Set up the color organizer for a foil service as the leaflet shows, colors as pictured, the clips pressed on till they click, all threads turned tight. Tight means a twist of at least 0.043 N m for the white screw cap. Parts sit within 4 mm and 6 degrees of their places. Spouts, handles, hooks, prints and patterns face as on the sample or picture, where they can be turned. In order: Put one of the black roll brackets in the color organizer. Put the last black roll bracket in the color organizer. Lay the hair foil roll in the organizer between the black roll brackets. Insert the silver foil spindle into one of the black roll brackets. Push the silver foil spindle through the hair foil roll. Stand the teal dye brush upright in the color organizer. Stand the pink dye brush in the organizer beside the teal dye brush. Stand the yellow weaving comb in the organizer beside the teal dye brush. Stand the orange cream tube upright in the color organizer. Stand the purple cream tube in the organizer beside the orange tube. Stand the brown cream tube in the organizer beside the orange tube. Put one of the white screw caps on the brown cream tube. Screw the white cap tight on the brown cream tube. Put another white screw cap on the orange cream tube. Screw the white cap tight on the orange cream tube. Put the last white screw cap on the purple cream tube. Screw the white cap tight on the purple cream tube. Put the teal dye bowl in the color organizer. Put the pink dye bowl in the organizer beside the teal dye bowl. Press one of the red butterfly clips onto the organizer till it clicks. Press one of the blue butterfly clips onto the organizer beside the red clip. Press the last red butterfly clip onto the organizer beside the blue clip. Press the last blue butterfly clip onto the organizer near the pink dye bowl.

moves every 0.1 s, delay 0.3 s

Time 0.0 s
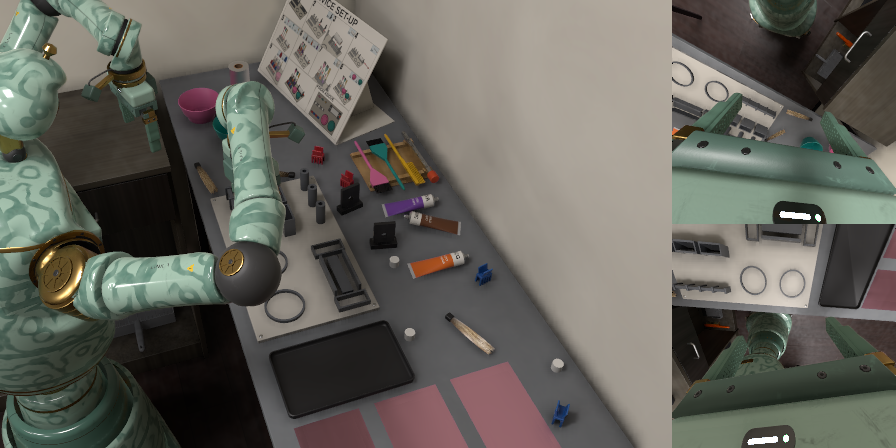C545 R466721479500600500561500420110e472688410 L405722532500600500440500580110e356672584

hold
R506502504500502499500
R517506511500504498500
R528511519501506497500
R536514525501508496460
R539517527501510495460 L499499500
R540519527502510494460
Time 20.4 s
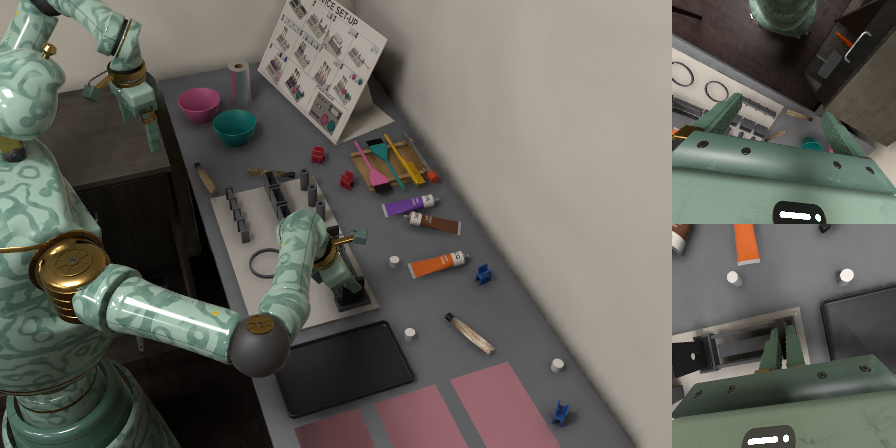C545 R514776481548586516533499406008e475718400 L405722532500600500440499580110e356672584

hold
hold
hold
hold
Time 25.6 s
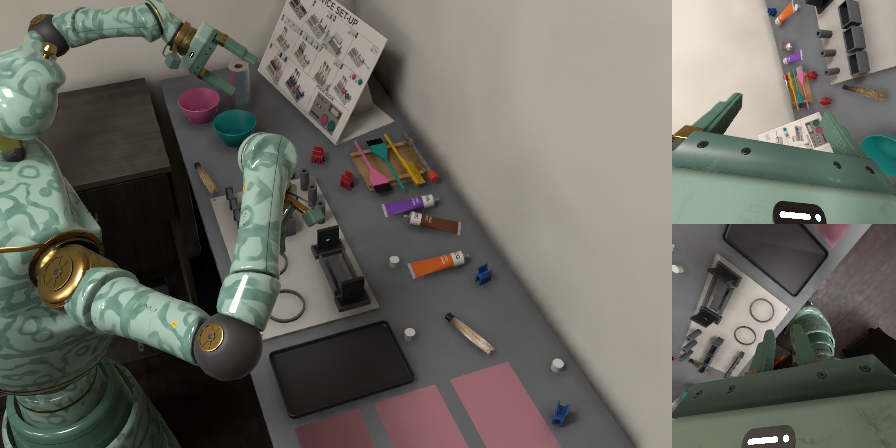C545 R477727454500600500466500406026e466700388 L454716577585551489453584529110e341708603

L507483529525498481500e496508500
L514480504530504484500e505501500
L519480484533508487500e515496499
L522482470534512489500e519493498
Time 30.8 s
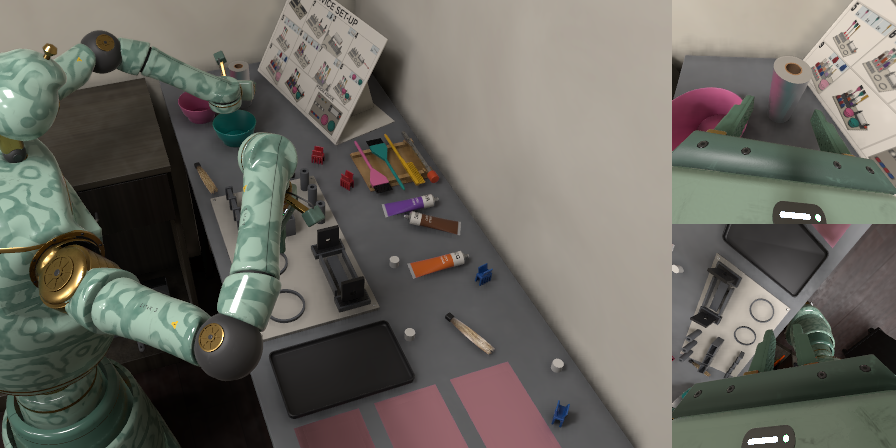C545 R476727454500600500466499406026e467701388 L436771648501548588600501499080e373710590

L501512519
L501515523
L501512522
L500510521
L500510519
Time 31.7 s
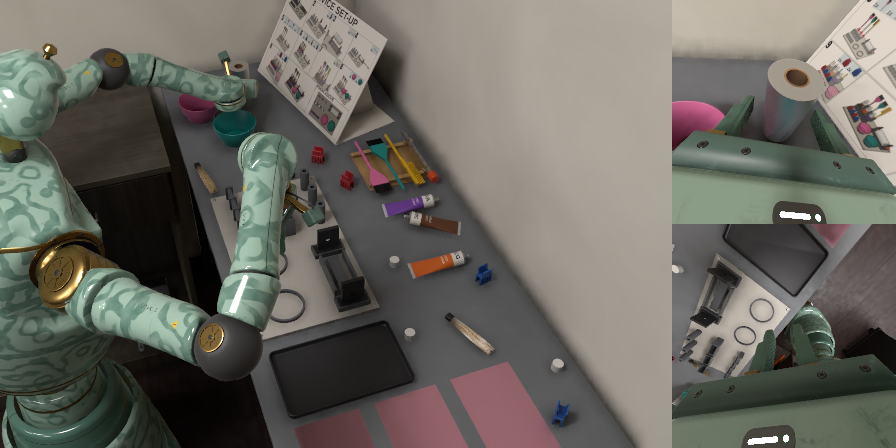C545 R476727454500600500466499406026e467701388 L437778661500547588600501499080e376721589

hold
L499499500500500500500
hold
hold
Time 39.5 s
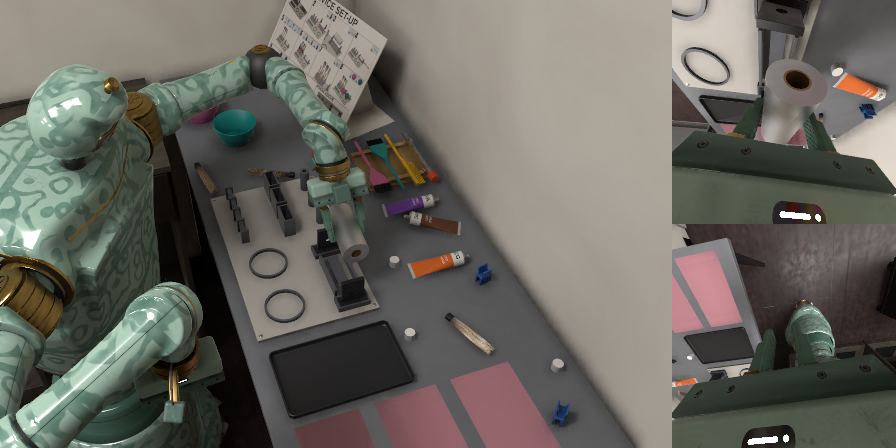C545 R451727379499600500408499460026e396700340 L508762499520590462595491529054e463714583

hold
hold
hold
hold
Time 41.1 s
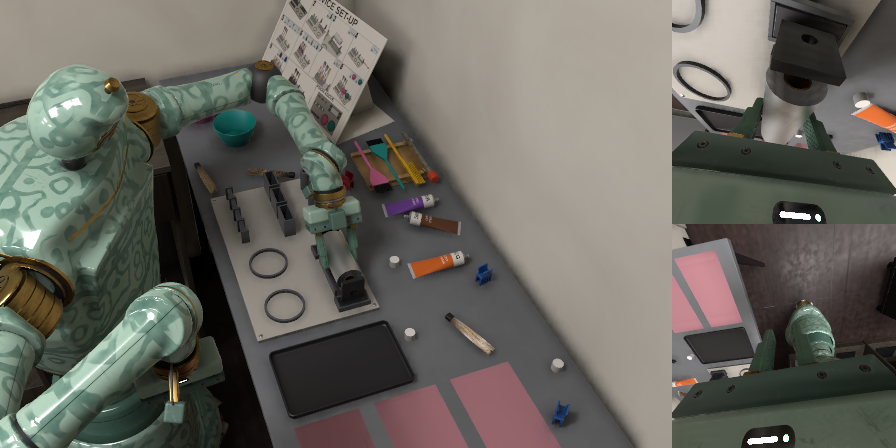C545 R451727379499600500408499460026e396700340 L504779496515589456594500533054e462724584

hold
hold
L500500500500500500514
hold
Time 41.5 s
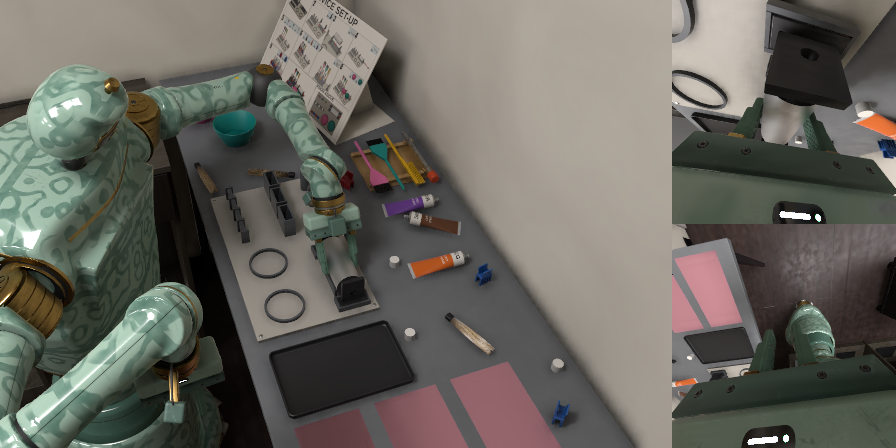C545 R451727379499600500408499460026e396700340 L504783497515588456594500533054e462726583

hold
hold
hold
hold
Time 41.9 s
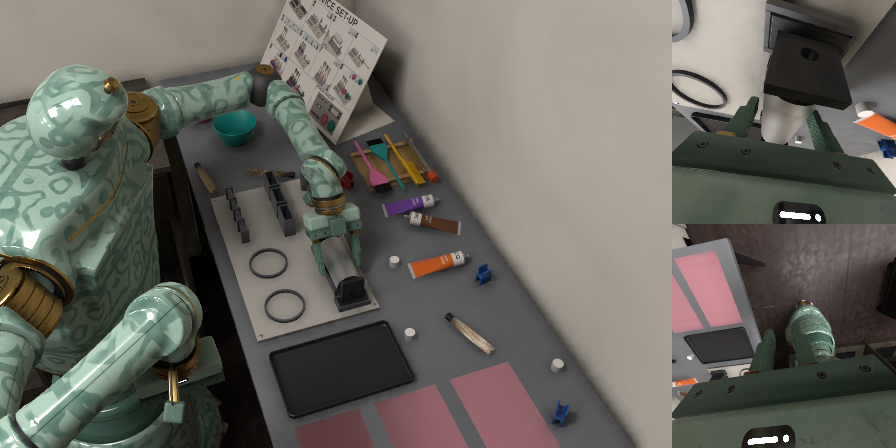C545 R451727379499600500408499460026e396700340 L505783496515588456594500533068e462726583

hold
hold
hold
L499493500e500494501
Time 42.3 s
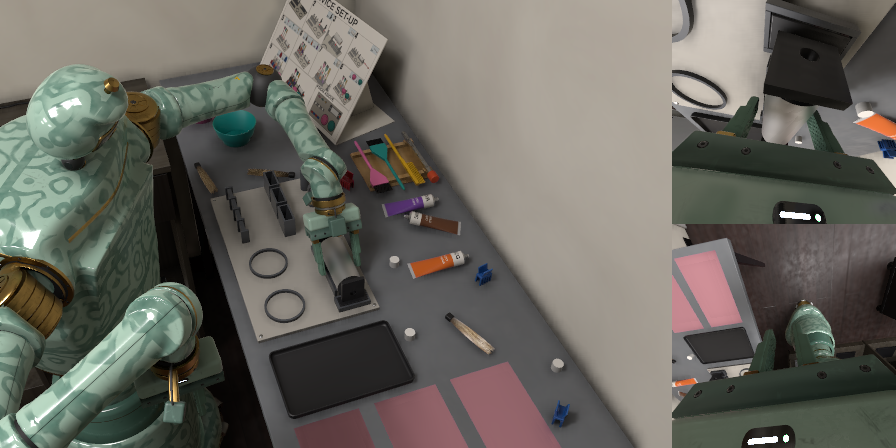C545 R451727379499600500408499460026e396700340 L504783496515588456594500533068e462726583

L499486500e500491502
L500477500e500488502
L501472502
L504468510501500499500
L509469520503499498500
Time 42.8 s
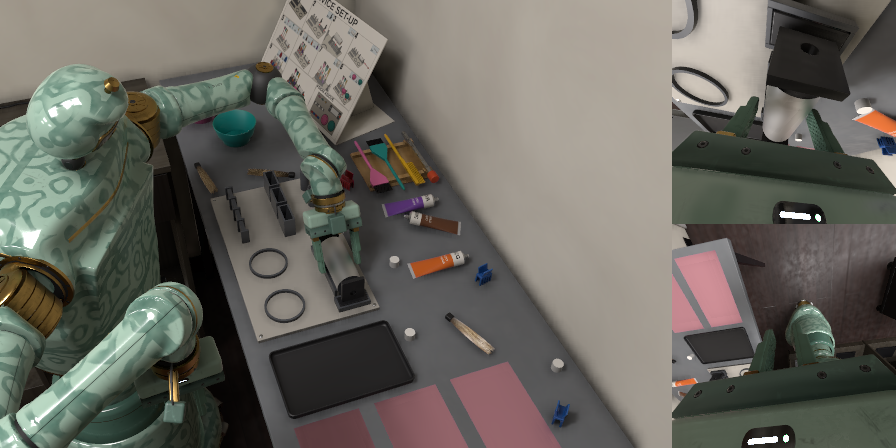C545 R451727379499600500408499460026e396700340 L504781496515588456594500533068e462725584

L516477534506499497500
L521486546508498496495
L524493553510498495500
L524497554510498495500
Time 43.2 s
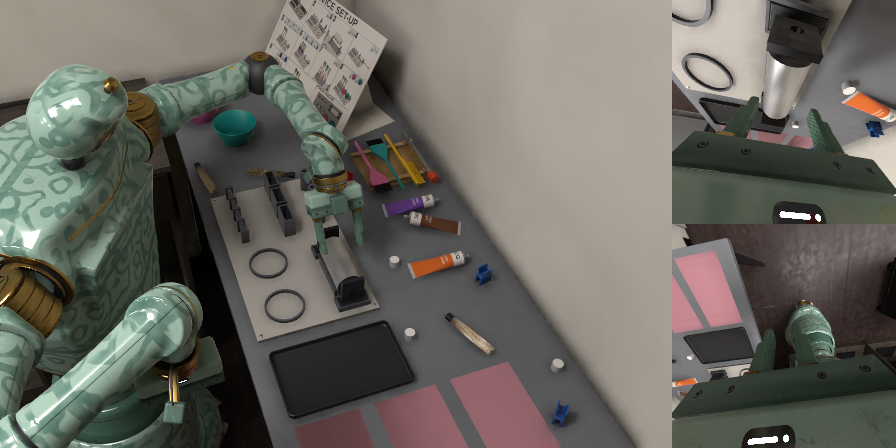C545 R451727378499600500408499460026e396700340 L506769501517589458594498534068e460719586

L525499553510498495495
L525501553510498495500e490494509
L525502554510498495495e492494507
L525503554510498495500
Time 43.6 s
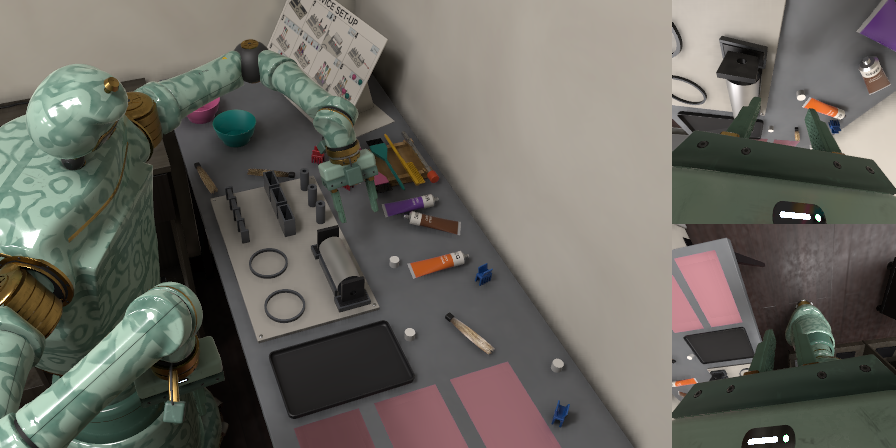C545 R451727379499600500408499460026e396700340 L516765521524592470593488535063e455715591

L524504554510498495495
L524506553510498495500
L524508553510498495495
L524511553510498495500
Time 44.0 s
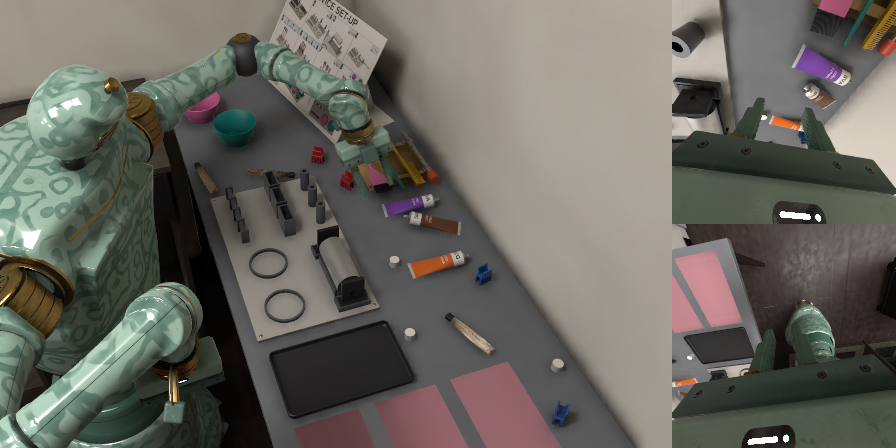C545 R451727379499600500408499460026e396700340 L526766543530594483591477535053e451714595

L524512552510498496495
L524513552510498496500
L524513552510498495495
L523513551510498495500e509504493
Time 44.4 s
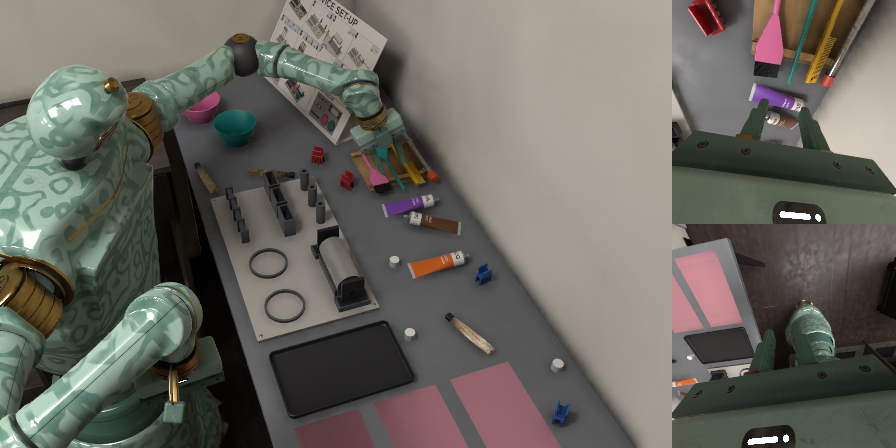C545 R451727379500600500408500460026e396700340 L537769565537593496588466533043e450715596

L519515541508498496495
L514516529506499497500
L508512515504499498496
L503505505
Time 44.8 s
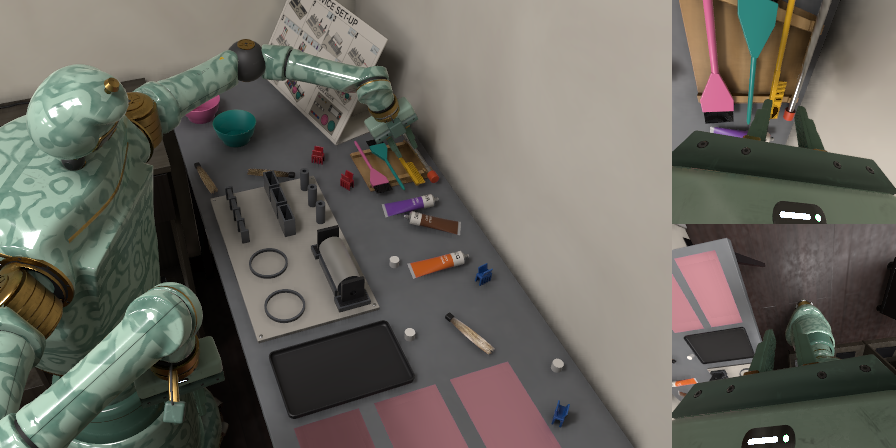C545 R451727379499600500408499460026e396700340 L546775587542590510585458530033e453717593

hold
hold
hold
hold
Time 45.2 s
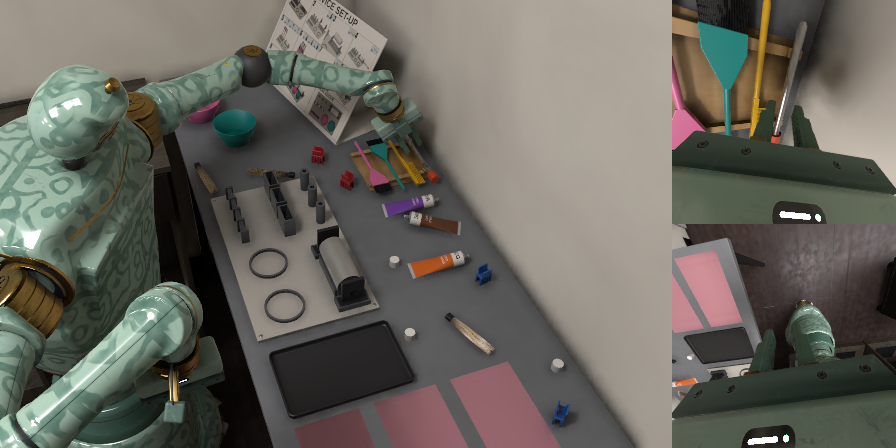C545 R451727379499600500408499460026e396700340 L550780595544589516584454528024e455719591

hold
L500499499
hold
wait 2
L504509501
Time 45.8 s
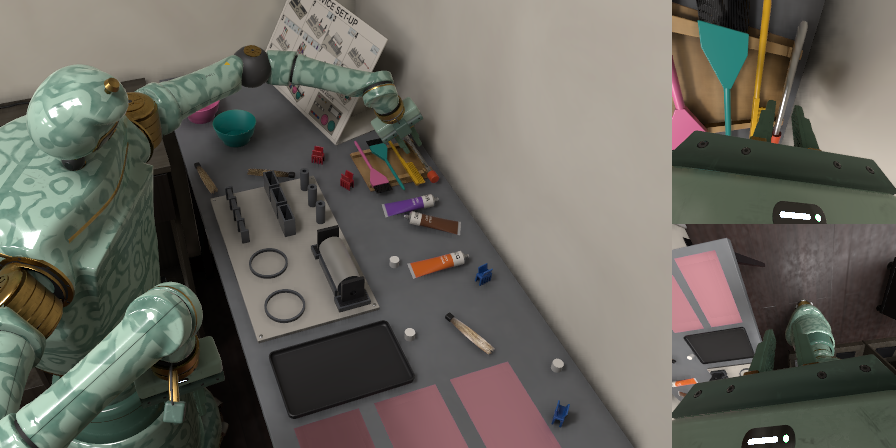C545 R451727379499600500408499460026e396700340 L550780595544588516584453528024e455719591

L509518502
L511522504
L510518503
L505510502
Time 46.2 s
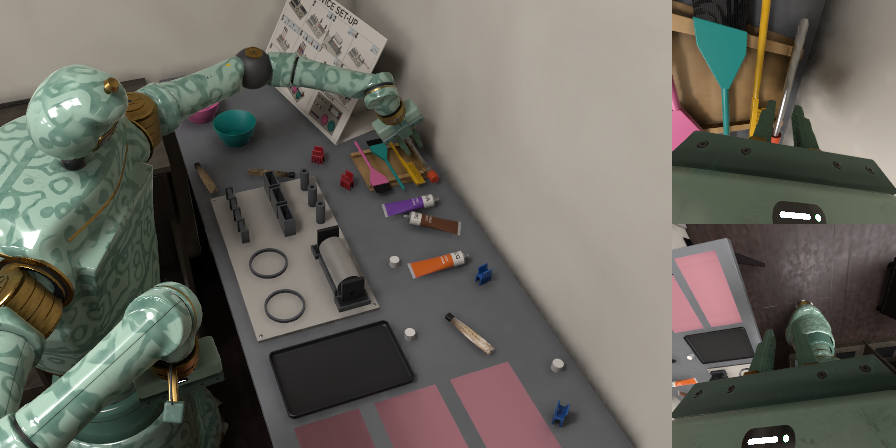C545 R451727379500600500408500460026e396700340 L552782595544588516584453529024e456720590

L501503501
hold
hold
L500500500500500500482
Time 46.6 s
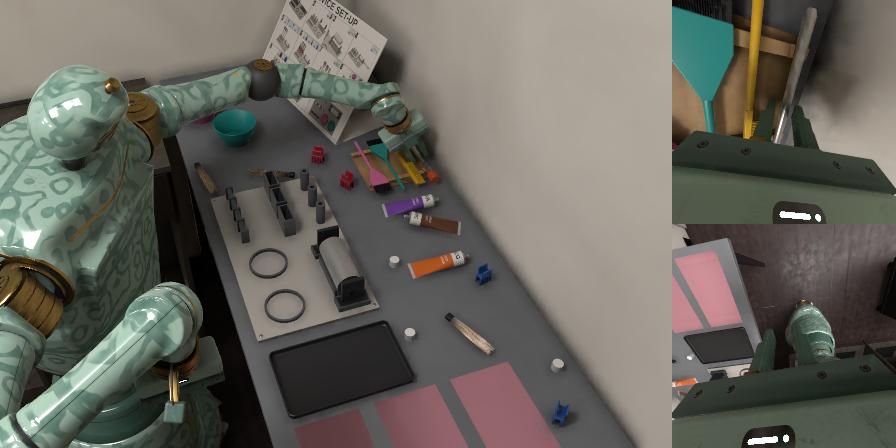C545 R451727379499600500408499460026e396700340 L555788596544588516584453528024e460724585

hold
hold
hold
hold
hold
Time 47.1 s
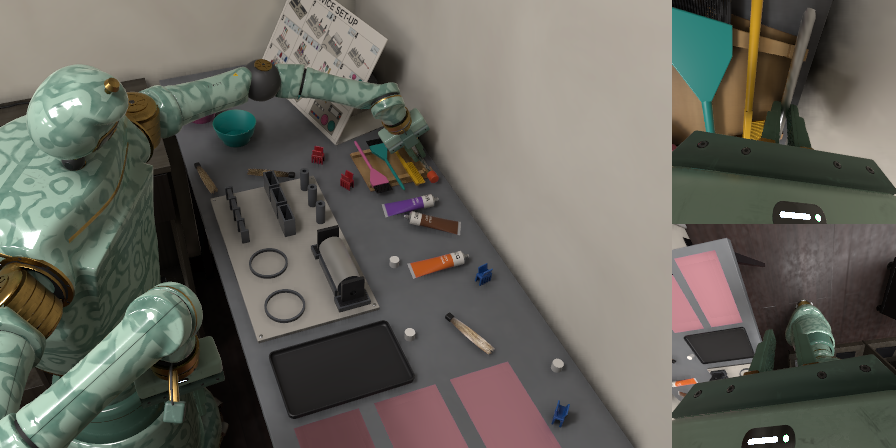C545 R451727379499600500408499460026e396700340 L555788596544588516584453528011e460724585

L495491499
L492482495
L489475483499500501500
L488475469499500503500
L488480456499500504500
L488486447498500505500
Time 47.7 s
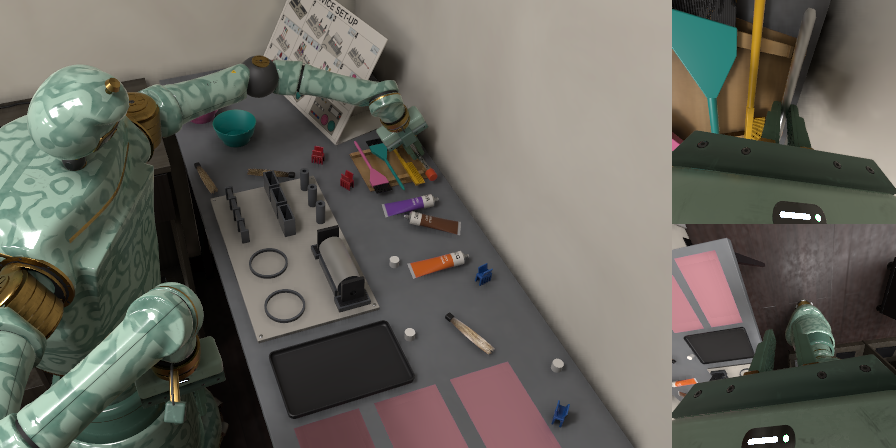C545 R451727379499600500408499460026e396700340 L554785595544588516584453528011e459722588

L488489443498500506500
L488490443498500506500e511489487
L487491443498500506500e512488485
L487490443498500505500
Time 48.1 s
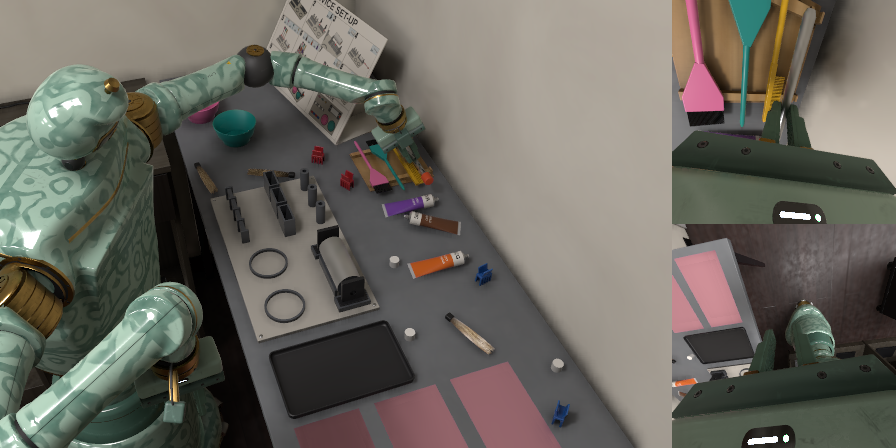C545 R451727379499600500408499460026e396700340 L549777579540591514586458529011e458717589

L487491443498500505500
L488492444498500505500
L488493444498500506500
L487494443497500506500
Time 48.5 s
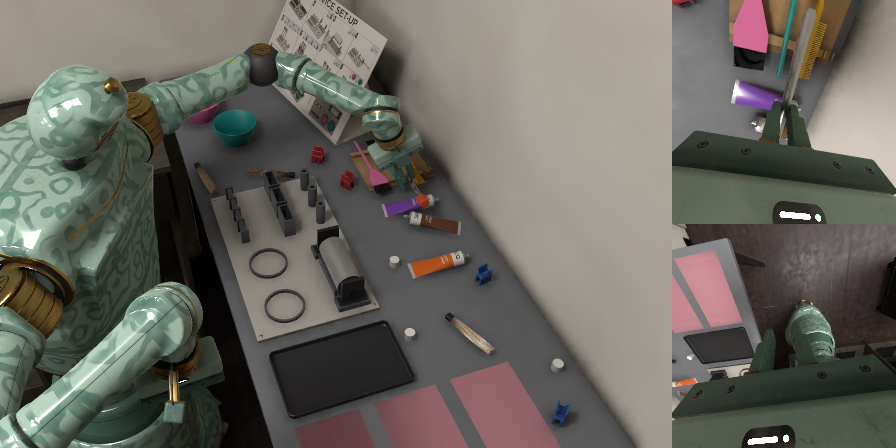C545 R451727379499600500408499460026e396700340 L544773556533594512589465531011e463713583

L487495442497500505500
L487495444498500505500
L487495443498501505500
L487495443498501505500
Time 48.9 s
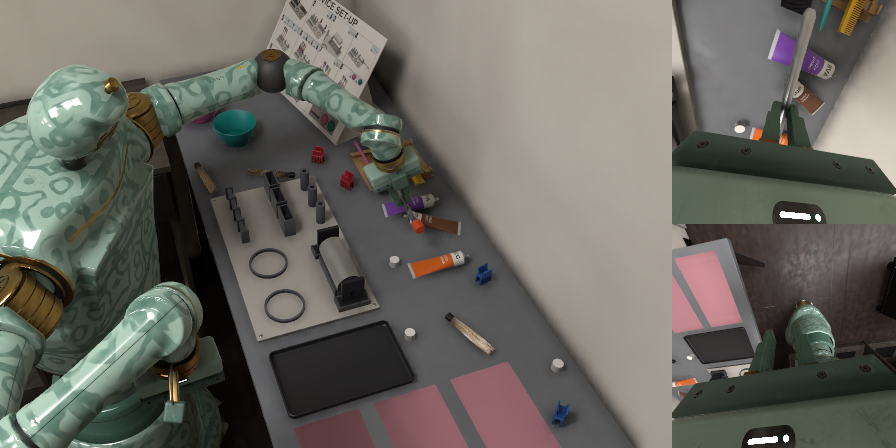C545 R451727379499600500408499460026e396700340 L539771532525596510591473532011e469711573

L487496443498500505500
L487496444498500505500
L487495444498500505500
L487495444497500505500
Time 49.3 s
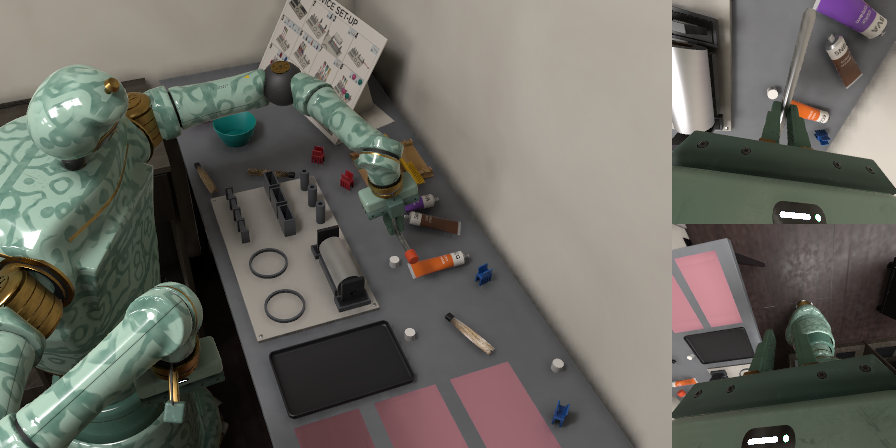C545 R451727379499600500408499460026e396700340 L534769509518598507593480532011e476709558

L487497443497500505500
L487499444498500505500
L487500444498500505500
L488503445498500505500
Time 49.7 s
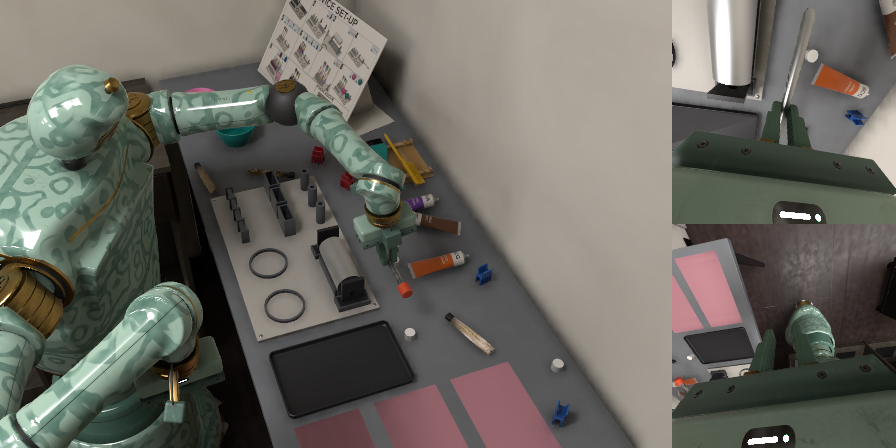C545 R451727379499600500408499460026e396700340 L529767485511599505594488533011e479709540

L489514452498500504500
L491526463498501502500
L495534479
L499533493499500500500
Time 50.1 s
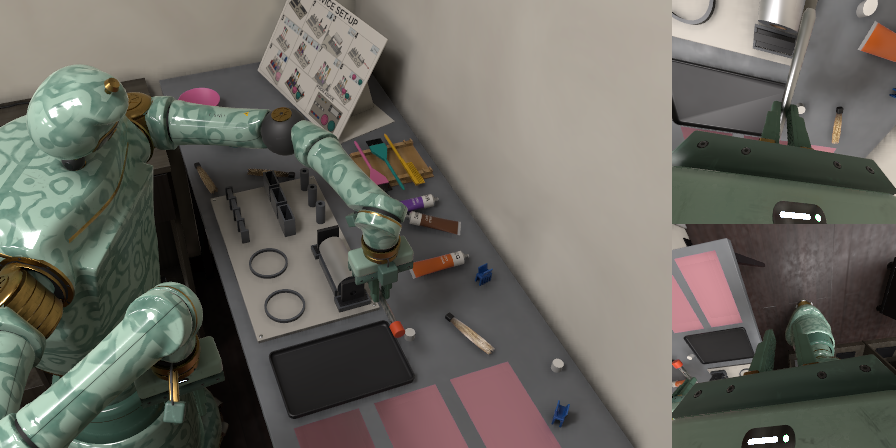C545 R451727378499600500408499460026e396700340 L524768462503600502594497533011e477711517

L501521500
L500508501
hold
hold
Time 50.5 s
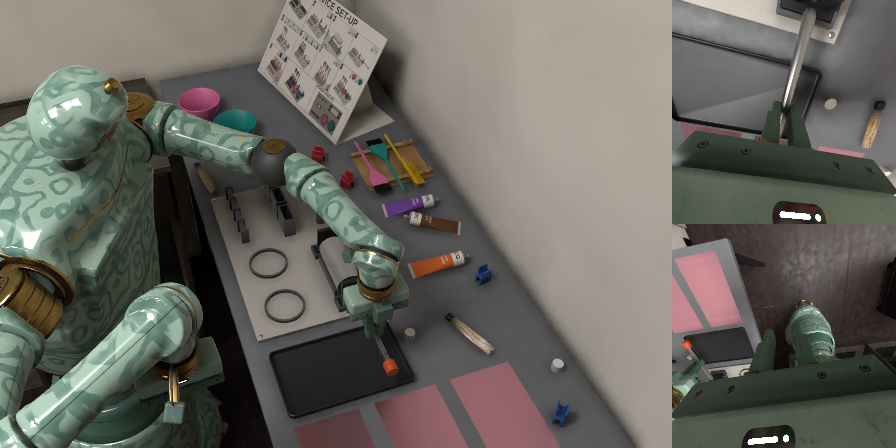C545 R451727378499600500408499460026e396700340 L521780451500600501595499533011e474719506

hold
hold
L500499501
hold
L500498501
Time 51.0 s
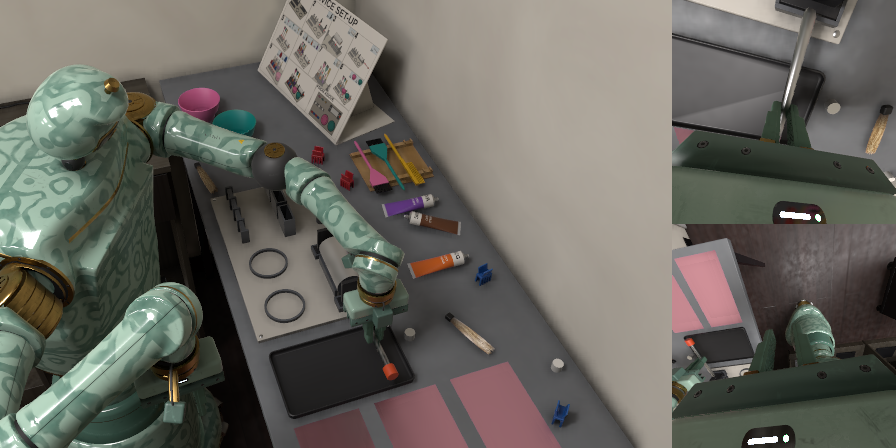C545 R451727378499600500408499460026e396700340 L521782451501600500594499533011e474720506

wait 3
L499500503
L497500505
L497500507
L497499506
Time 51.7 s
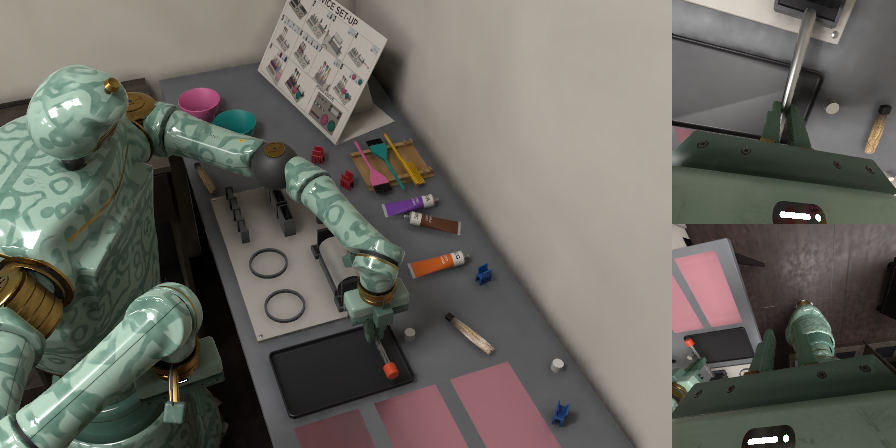C545 R451727378499600500408499460026e396700340 L522782452501600500594499533011e474720506

L498499506
L497499506
hold
hold
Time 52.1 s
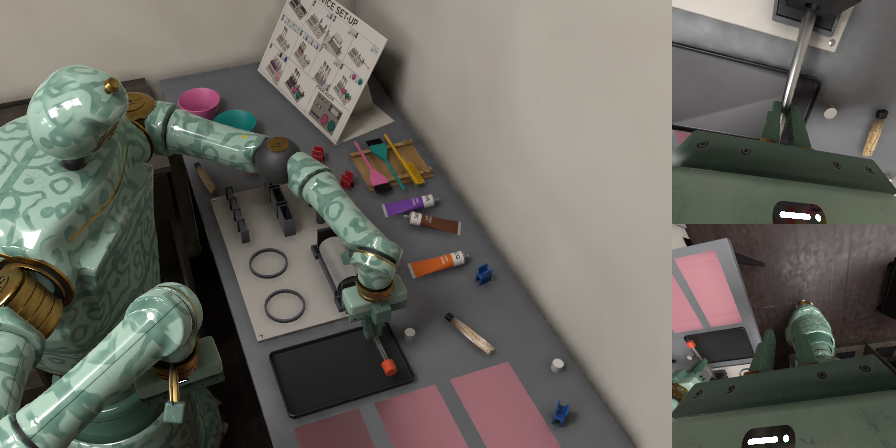C545 R451727379499600500408499460026e396700340 L521782454501600500594499533011e476720510

hold
hold
hold
L496499512500500500504
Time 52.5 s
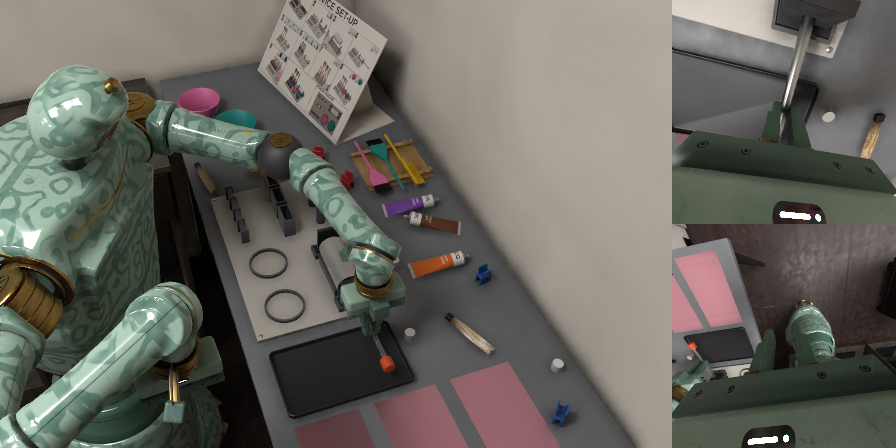C545 R451727379499600500408499460026e396700340 L520782456501600500594499533011e476720513

L491499524
L489499532
L489500531
L489500528501500501500
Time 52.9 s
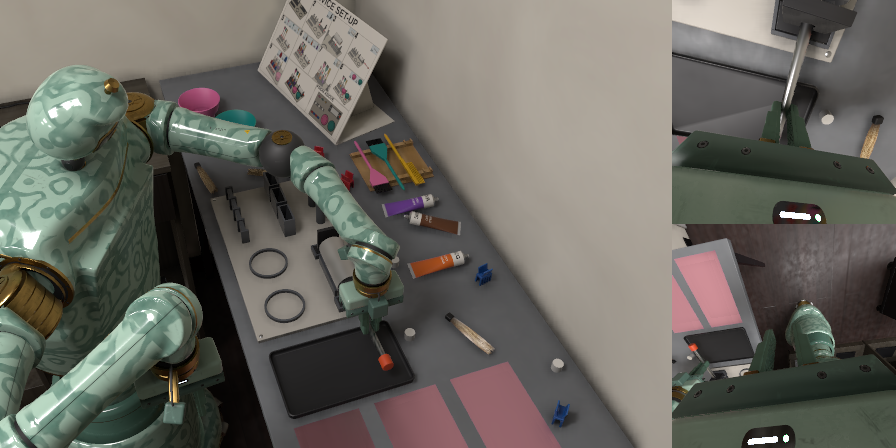C545 R451727378499600500408499460026e396700340 L519782458501600500594499533011e477719515

L490500525502500501500
L492500520504500502500
L494501515505500502500
L497500507504500502500
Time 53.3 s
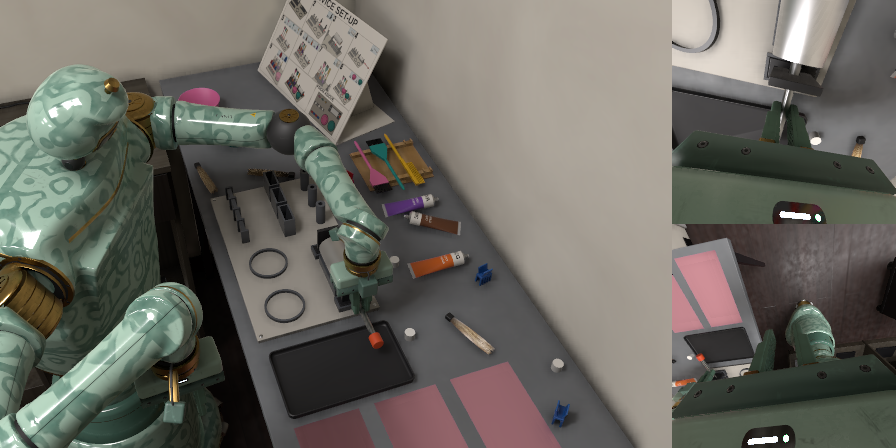C545 R451727378499600500408499460026e396700340 L515782470501600501595499533011e479719531

L499500503502500501522
L500499500500500500500
hold
hold
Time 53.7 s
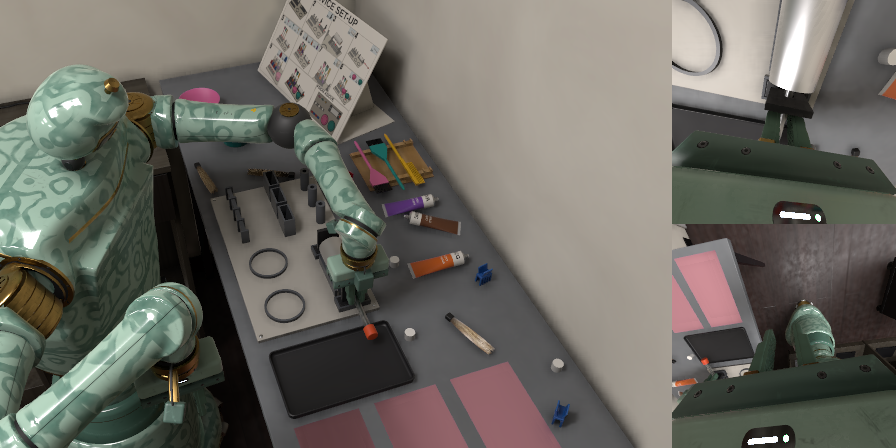C545 R451727378499600500408499460026e396700340 L513783475498600506595500533012e480718535

L500500498
L504501487
L508502475
L511502467
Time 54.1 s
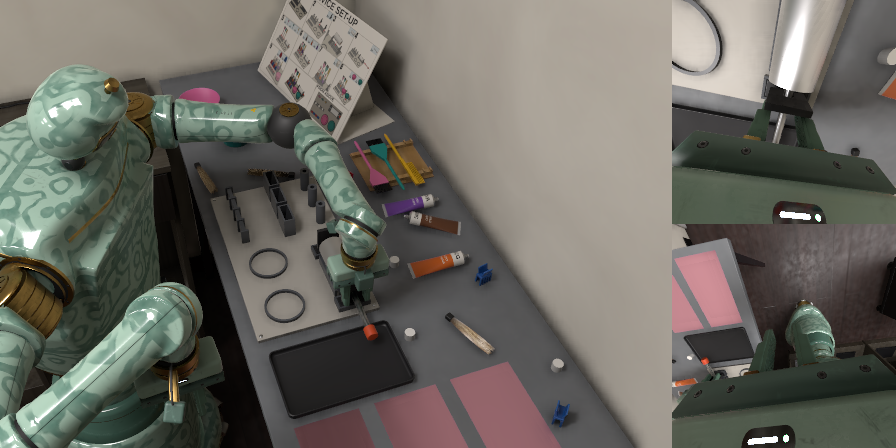C545 R451727379499600500408499460026e396700340 L513782475498600506595500533033e480718535

L512501466
L512501467
L511501469
L506501480
